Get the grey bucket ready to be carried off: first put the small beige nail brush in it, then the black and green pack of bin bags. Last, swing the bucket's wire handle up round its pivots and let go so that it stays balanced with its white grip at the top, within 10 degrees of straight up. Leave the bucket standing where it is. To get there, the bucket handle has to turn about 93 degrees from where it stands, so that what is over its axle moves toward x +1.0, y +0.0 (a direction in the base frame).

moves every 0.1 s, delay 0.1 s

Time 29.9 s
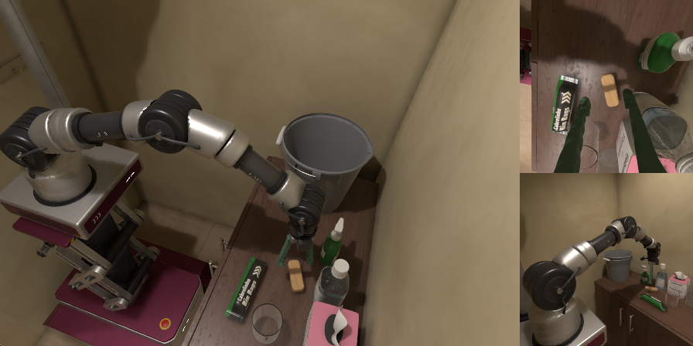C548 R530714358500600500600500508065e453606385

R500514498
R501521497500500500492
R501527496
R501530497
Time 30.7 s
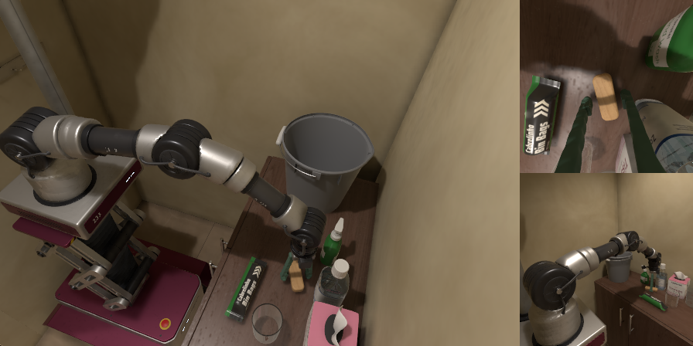C548 R532733356499600500600501508056e457624383

R496503501
hold
hold
R497499501500499500466
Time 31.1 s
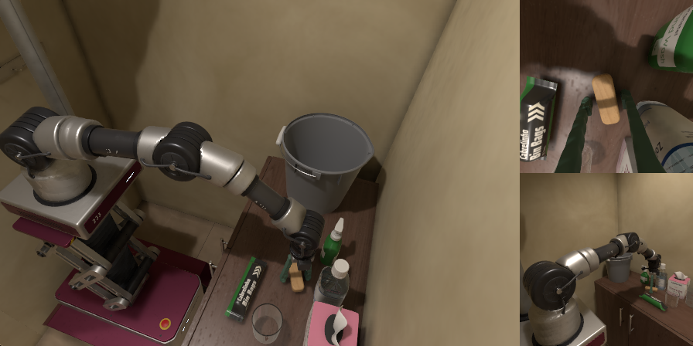C548 R532735356499600500600500508056e457624383

hold
hold
hold
R495498501
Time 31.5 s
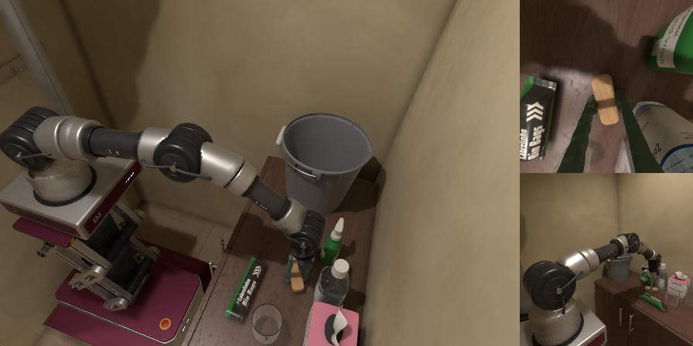C548 R532735356499600500600501509033e457625383

hold
hold
hold
hold
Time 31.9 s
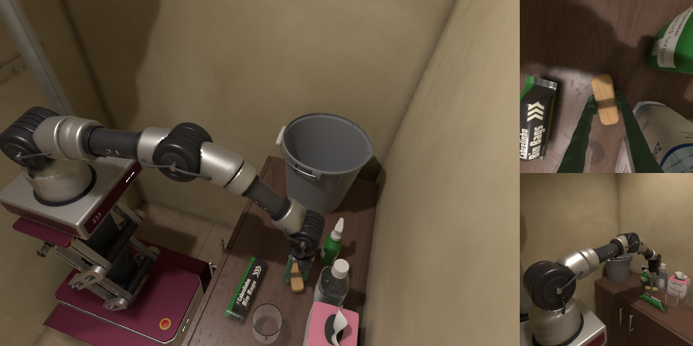C548 R532735356499600500600501509033e457625383

R496493501
R496486501
R496476503
R495468506
